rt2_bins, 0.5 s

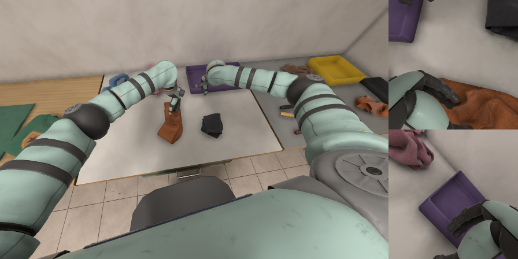R 603 -220 901, 0 0 -100, 100 -9 0, 37, tips 12 15 104, 17 64 106, 4 64 105. L 506 -33 896, -44 36 -83, -64 52 56, 36, tips 13 -15 105, 17 -64 105, 3 -64 106. Base. Head -15 55. Camera 106 -20 1397, 48 -15 -86, -26 -97 2

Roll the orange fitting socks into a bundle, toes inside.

0 128 135 128 128 128 128 157 128 128 127 128 127 128 128 126 128 122 168 139 111 108 112 71 128 139 128 128 118 129 128 117 128 128 128 128 128 128
